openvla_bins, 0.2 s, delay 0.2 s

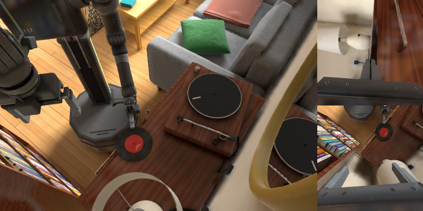R -254 20 532, 2 50 87, 99 -14 6, 110. L -128 104 1094, 14 86 -50, 3 50 87, 1. Camera 998, -2 -50 -87

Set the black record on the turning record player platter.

128 128 128 128 128 128 255 128 127 126 128 128 128 0
